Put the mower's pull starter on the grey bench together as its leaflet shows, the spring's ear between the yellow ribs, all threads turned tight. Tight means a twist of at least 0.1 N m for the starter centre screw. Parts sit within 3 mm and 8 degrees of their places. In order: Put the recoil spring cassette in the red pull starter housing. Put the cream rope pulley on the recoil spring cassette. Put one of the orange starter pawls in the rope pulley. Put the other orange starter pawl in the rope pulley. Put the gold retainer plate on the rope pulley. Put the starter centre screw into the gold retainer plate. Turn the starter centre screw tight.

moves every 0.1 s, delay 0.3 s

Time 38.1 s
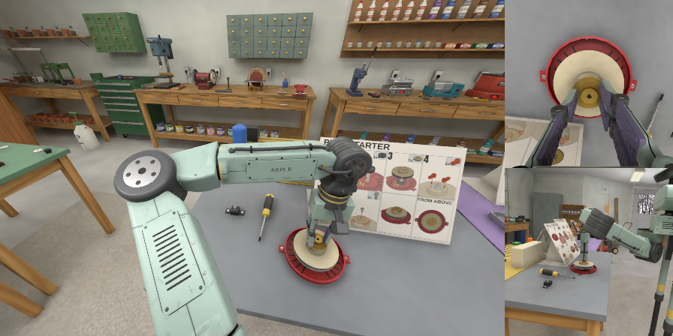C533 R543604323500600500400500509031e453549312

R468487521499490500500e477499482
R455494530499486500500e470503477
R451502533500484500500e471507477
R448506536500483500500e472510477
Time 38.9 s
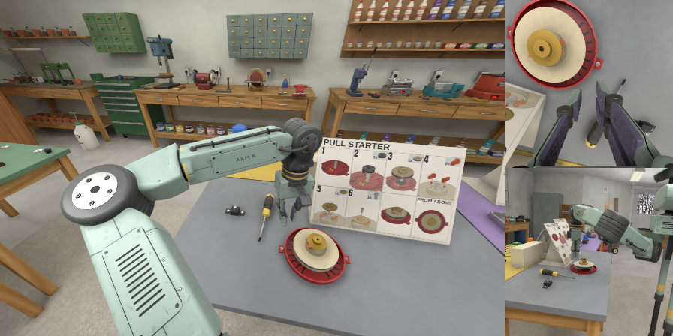C534 R521599338501600500401501483020e439550301

R448507535501483501500e490505489
R453510532500485501500e493505493
R460513528501487501500e495508497
R474515519501491500500e497508499
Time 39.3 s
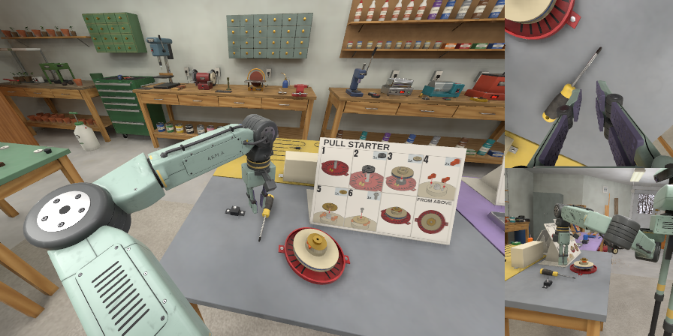C534 R499601353501600500408500460020e432554295

R486515510501495500500
R496509504
hold
hold
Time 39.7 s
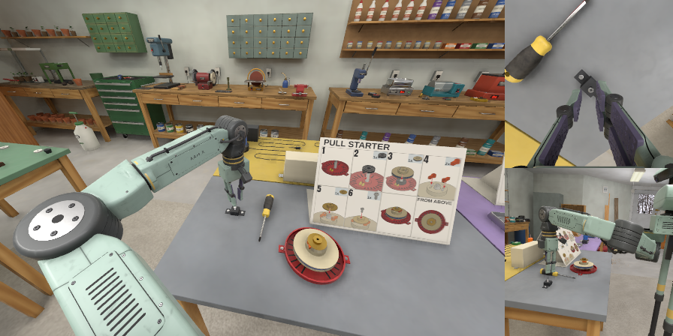C534 R483606365501600500418500443020e429557293

hold
hold
R501509499
R502516499
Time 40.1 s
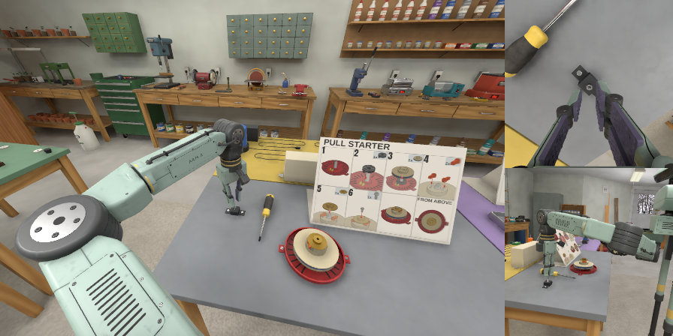C533 R482608366500600500418500442020e429558293

R501519500
R501515500500500500479
R500510500
R500504500
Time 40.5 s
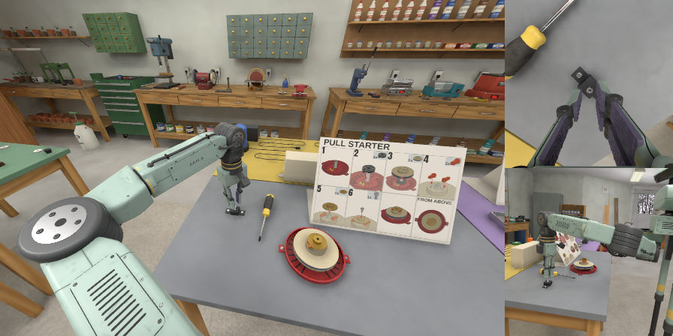C533 R482611365500600500418500442020e429559293

R500501500
hold
hold
R500491500
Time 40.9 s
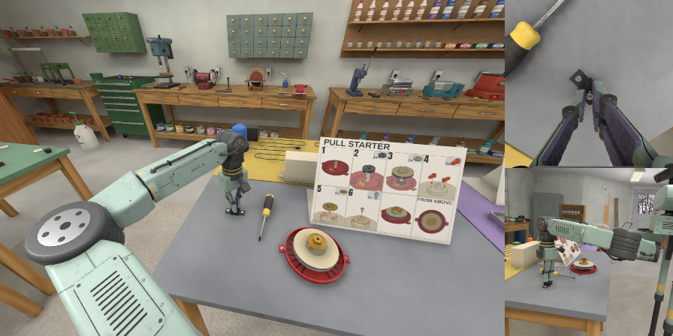C534 R482616365500600500418500443009e428562293

R501481499500499500500e503487499
R508468495500497500500e505480499
R517462488500494500500e507476499
R531465479500490501500e509475500
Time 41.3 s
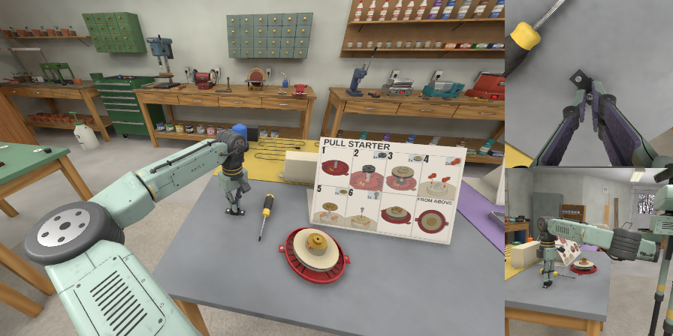C534 R483615365500600500418500442007e428561293

R542476471499486500500e510478502
R552485466499484500500e512479504
R555491463499482500500e513483507
R557494461500481500500e515494515
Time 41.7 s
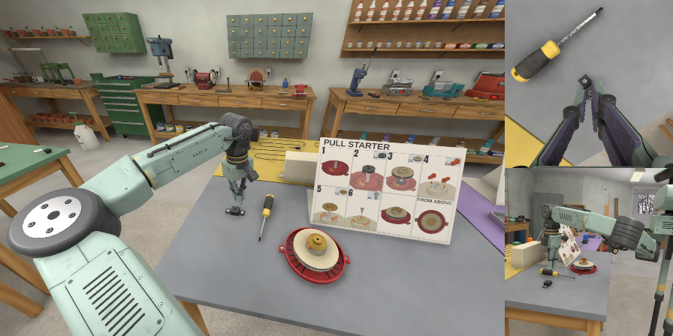C533 R489601361500600501423500436007e431553292

R557495461500481499500e517497519
R556495462499482499500e521500524
R557495461499481499500e528492524
R554499464499482499500e530495525
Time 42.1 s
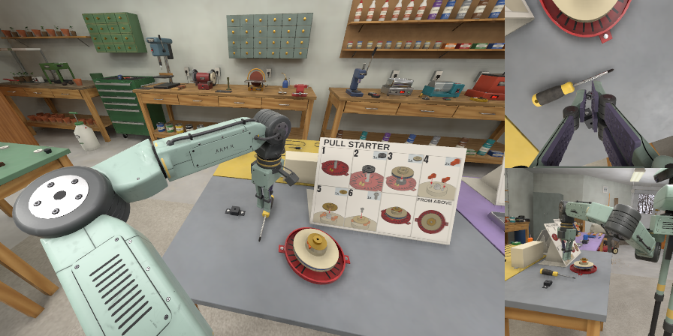C533 R511596345499600501442500419007e436546296

R549503467500484499500e530498525
R535509477500489499500e522503520
R518513488499494499500e512502510
R507511496e504503504
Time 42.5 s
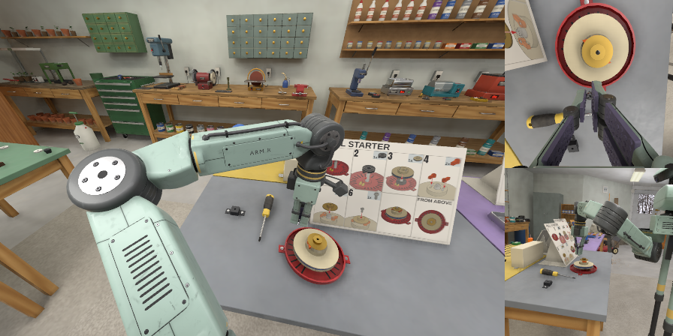C533 R533594330499600501465500406007e447543305

Re500502501
R500500500
hold
hold
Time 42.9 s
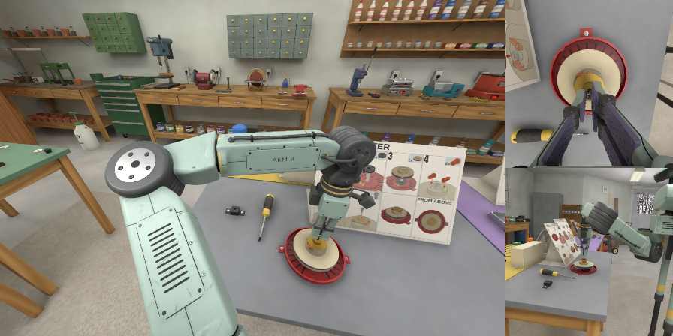C534 R543599323500600500475500403007e454543310

hold
R500503501
R500505501
R500507500
R500506500
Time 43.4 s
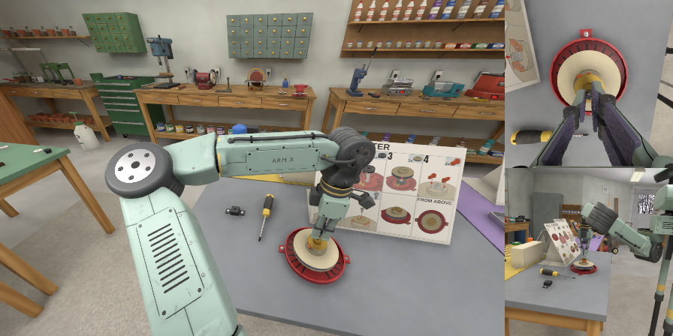C534 R543599323500600500475500403007e453544310

R500505500
R500504499
hold
R500501500501500500500
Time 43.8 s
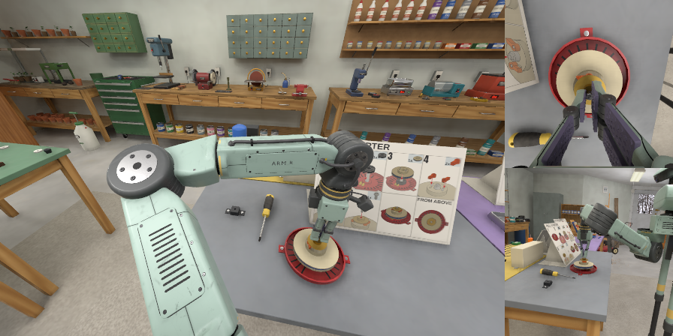C533 R543601323500600500475500403007e453545311

hold
hold
R500500500500525500500
R501500499500550500500
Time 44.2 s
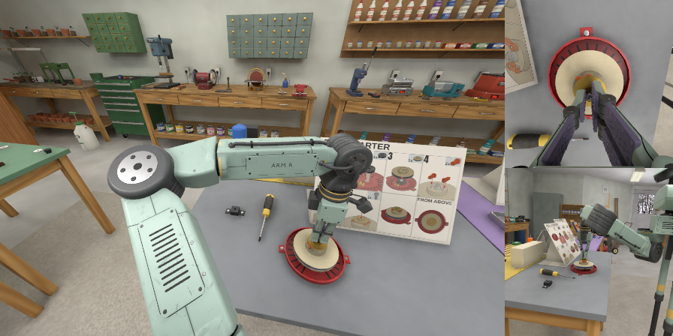C534 R543602323500600500475500403007e453545311

R501500499500562500500e502529514
R500500499500562500500
R500500499500563500500e502519508
R500500499500563500500e500508503
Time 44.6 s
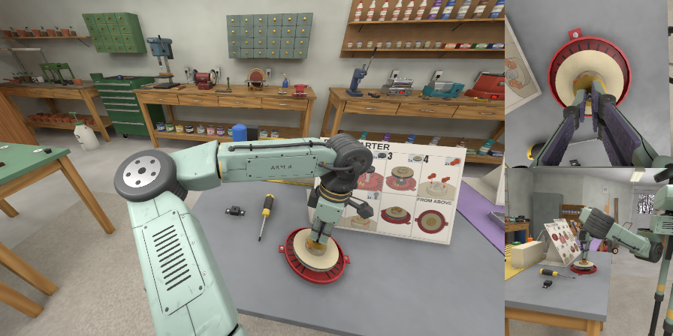C534 R543602323500600500444500417007e453550313

R500500499500563500500e500498499
R500500499499563500500e501502501
R500500499499563500500e500500500
R499500499500563500500e501503501
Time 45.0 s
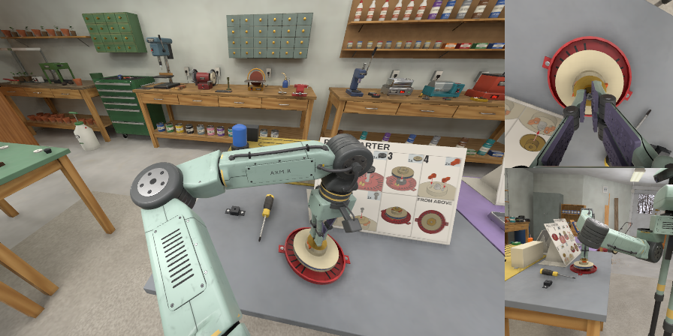C534 R543602323500600501400500491007e454558317

R499500499500564500500e500498499
R499500499500563500500e500501500
R499500500500564500500e500498499
R499500500500564501500e500497499
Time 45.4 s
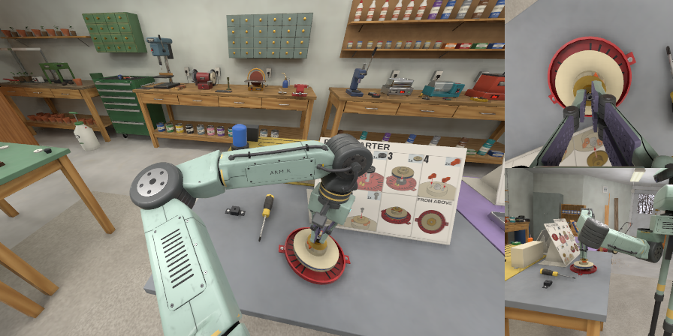C534 R543602323500600500431500572007e454558317

R499500500500563500500e500500500
R499500500500563500500e500498499
R499500500500563500500e501503501
R500500500500563500500e500500500
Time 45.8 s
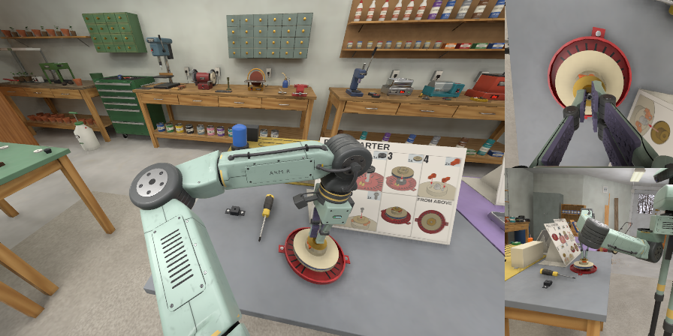C534 R543602322500600500513500599007e454558316

R500500500500563500500e501502501
R500500500500562500500e500499500
R500500501500563500500e499498499
R500500501500562500500e500497499
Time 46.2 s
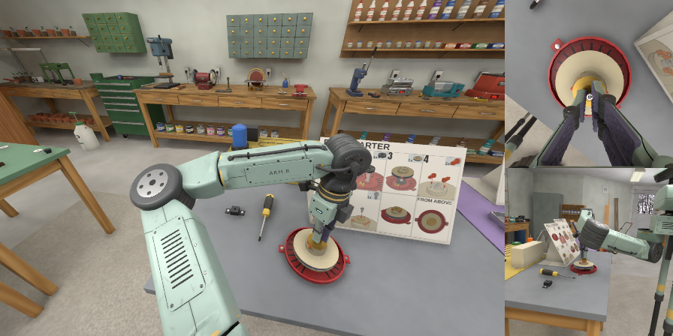C534 R542602323500600500586500551007e454558316

R500500500500562500500e501502501
R501500500500562500500e501503502
R501500500500564500500e503511505
R501500500500558500510
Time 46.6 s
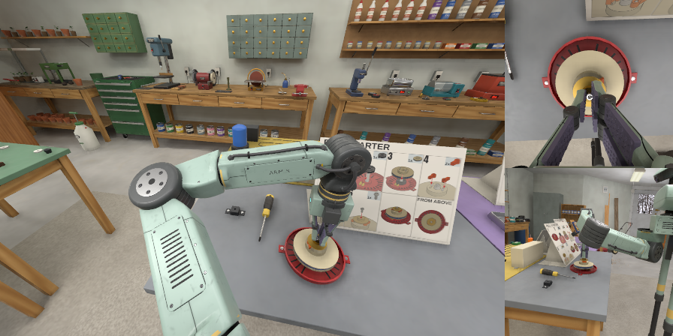C533 R543602323500600500594500465007e454558316

R500500500500537500508e503516506
R500500500500512500500
R500500500500499500500
hold
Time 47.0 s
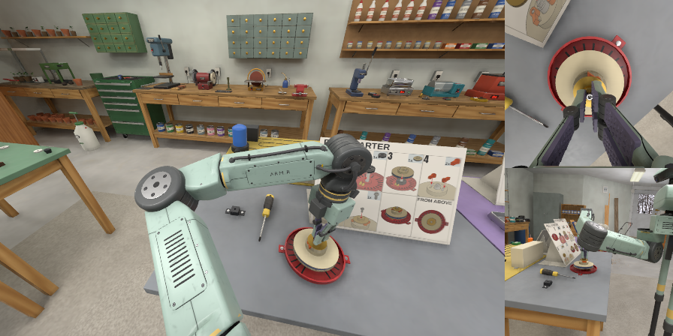C533 R543602323500600500533500406008e455562318

hold
hold
hold
hold
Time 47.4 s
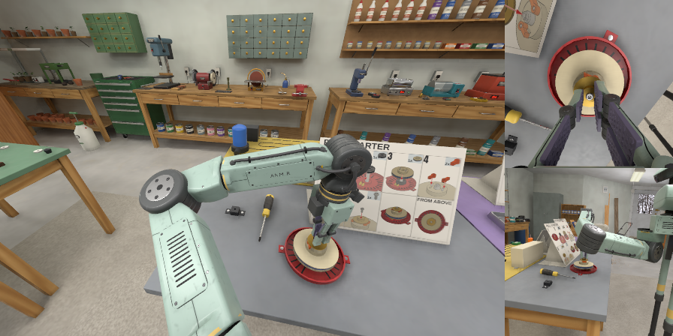C534 R543603323500600500524500403015e455563319

R500500500500475500500e496488495
R499499500500450500500
R499499499500438500500e495472488
R500500499500437500500
R499500499500437500500e497471486
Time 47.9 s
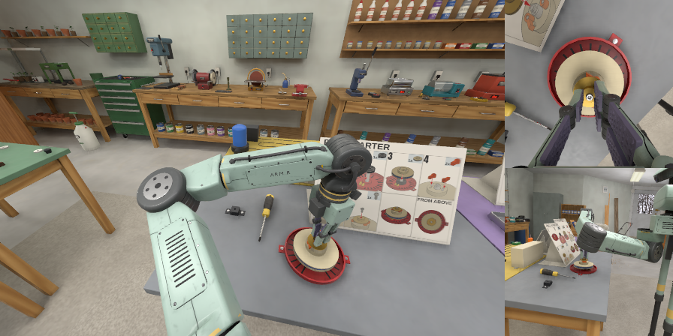C534 R543602323500600500545500411015e455562318

R499500500500437500500e498482491
R500499500500437500500
R500500500500438500500e500498499
R500500499500437500500e501504502
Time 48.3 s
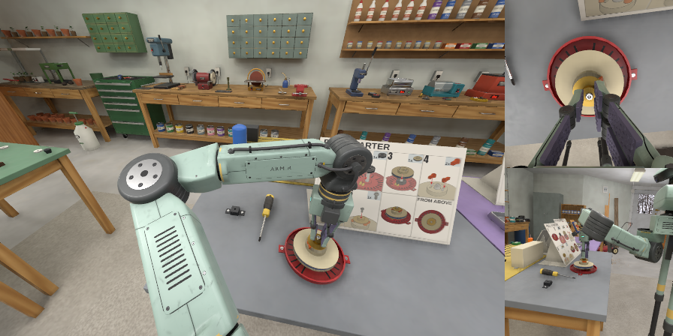C534 R542602323500600500598500480015e453551313

R501500499500437500500e500502501
R501500499500437500500e500501501
R500500499500437500500e501502501
R500500500500438500500e500502501
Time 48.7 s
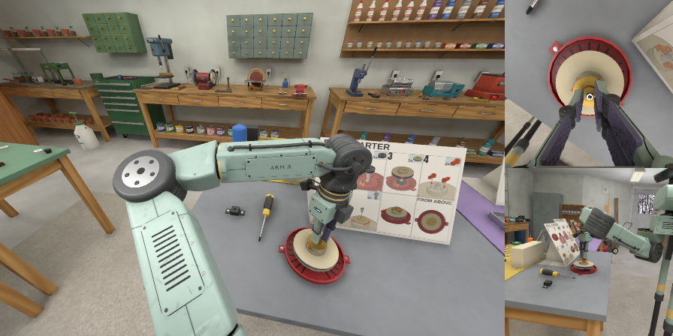C534 R543602323500600500577500563015e453549312

R500500501500437500500e501502501
R501500500500437500500e501497499
R501500500500436500500e501499500
R500500500500437501500e501501501
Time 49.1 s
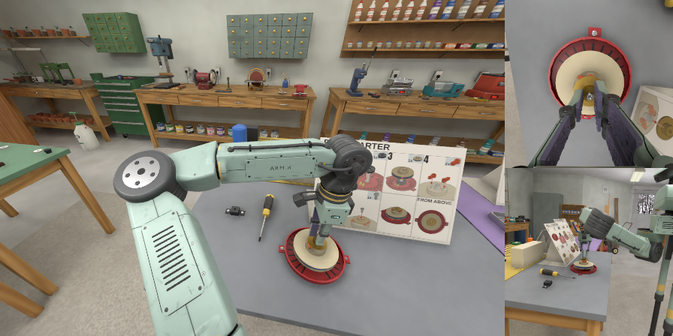C534 R543602322500600500500500600015e453549312

R501500500500437500500e501501501
R501500501500438500500e501501501
R500500501500436500500e500497499
R500500501500438500500e500500500
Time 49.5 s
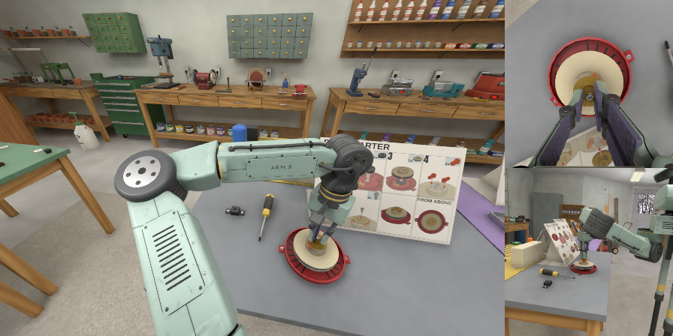C533 R543602322500600500421500562015e453549313

R500500500500438500500e500504502
R500500500500438500500e500501500
R499500501500437500500e500497498
R499500501500437500500e500493496
